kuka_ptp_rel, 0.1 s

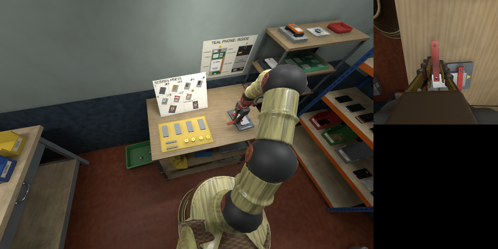R joints 25 31 30 83 1 36 -126, 588 -252 97, 0 1 -100, 98 18 0, 19. Torso joints 289. Base. Camera 48 181 966, 53 -6 -84, -11 -99 0

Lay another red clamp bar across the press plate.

PTP_REL {A1 1.54, A2 1.89, A3 -0.97, A4 -2.41, A5 0.01, A6 1.49, A7 -1.54}
GRIP(13.3)
